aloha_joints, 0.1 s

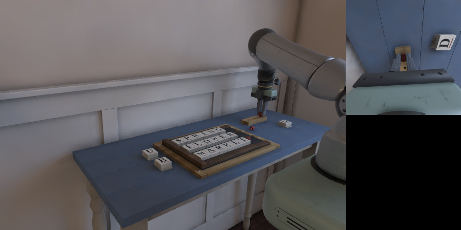R joints 12 71 -54 65 55 68 26, 575 -397 837, 0 0 -100, -100 -1 0, 14. Torso joints 521. Base. Camera -154 639 1212, 78 -55 -31, -57 -82 1
[0.207, 1.242, -0.935, 1.126, 0.964, 1.193, 0.456, 0.13, 0.521, 0.000, 0.000, 0.000]

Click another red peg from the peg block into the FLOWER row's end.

[0.207, 1.237, -0.937, 1.127, 0.961, 1.197, 0.456, 0.00, 0.521, 0.000, 0.000, 0.000]
